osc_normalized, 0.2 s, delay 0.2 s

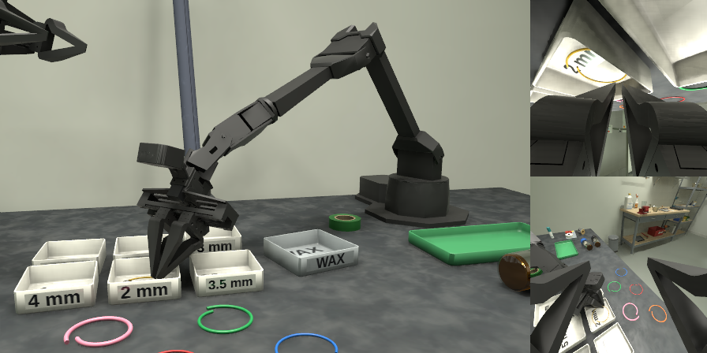R 299 -208 319, 58 78 -25, 81 -57 11, 66. L 313 -105 34, 43 -50 -75, 76 64 0, 7. Camera 940 -164 267, -94 31 -18, 31 95 0

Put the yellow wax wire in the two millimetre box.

[0.000, 0.000, 0.000, 0.000, 0.000, 0.000, -1.00, -0.023, 0.057, 0.242, -0.062, -0.021, -0.003, 0.32]
